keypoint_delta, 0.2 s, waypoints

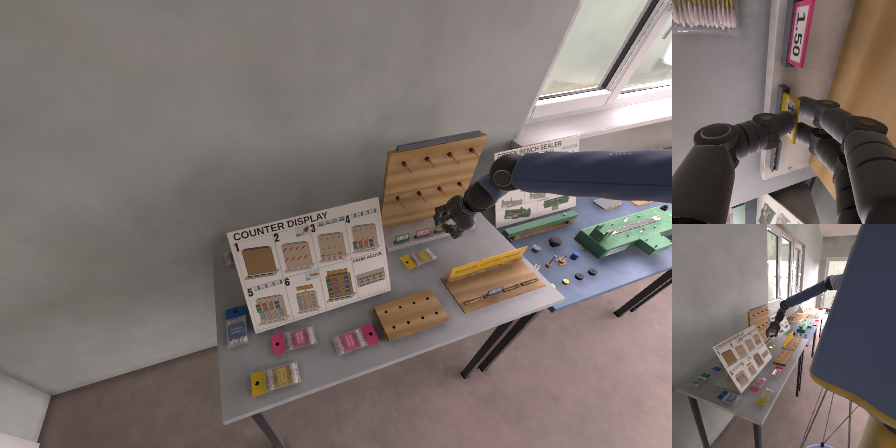R 380 755 746, -5 90 44, -35 -43 84, 0, tips 0 0 171, 15 20 180, -15 19 180. Base. Camera 1596, 0 71 71, 100 0 0

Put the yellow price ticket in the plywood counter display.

R499500499495501499496501499t500502499i500495499m500495498 B500500500
